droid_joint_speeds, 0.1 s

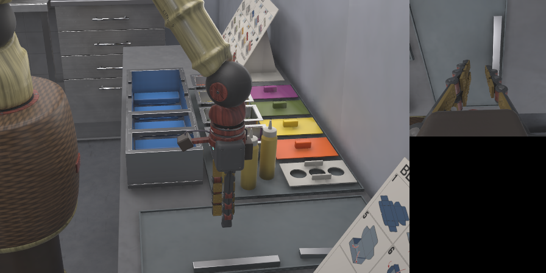R joints 34 28 32 81 0 39 -37, 543 -341 103, 0 0 -100, 5 -100 0, 29. Torso joints 355. Base. Camera 424 -1225 749, 8 88 -47, 100 -8 1

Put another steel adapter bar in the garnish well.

[0.14, 0.36, -0.08, -0.35, 0.00, 0.06, -0.14, 0.78, 0.000, 0.000, 0.000, 0.00]
